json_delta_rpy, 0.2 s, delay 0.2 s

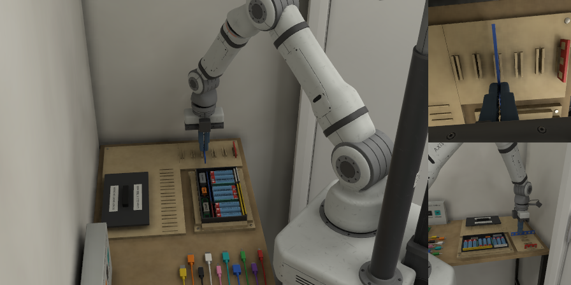R 589 -94 47, 0 0 -100, -73 -69 0, 3. Base. Camera -361 1096 1102, 50 -65 -56, -79 -61 0

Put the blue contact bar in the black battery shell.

{"arm": {"position": {"x": -29.9, "y": 29.3, "z": 6.9}, "grip": 0.00}}
